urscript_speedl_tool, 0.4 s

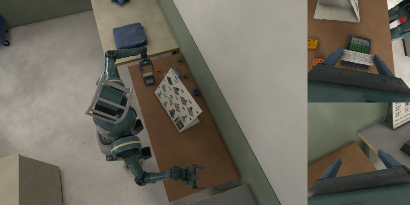R 291 1315 101, 88 48 -7, -7 -1 -100, 110. L -78 1454 986, 18 71 -68, -97 0 -26, 95. Base. Camera 1503, -1 90 43, 100 2 0

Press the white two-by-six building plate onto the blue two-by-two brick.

speedl(in_tool([0.000, 0.000, 0.000, 0.00, 0.00, 0.00]), a=5) # right
rq_move(0) # right
speedl(in_tool([-0.012, 0.000, 0.012, 0.00, 0.00, 0.00]), a=5) # left
rq_move(59) # left
set_base([0.000, 0.000, 0.000])
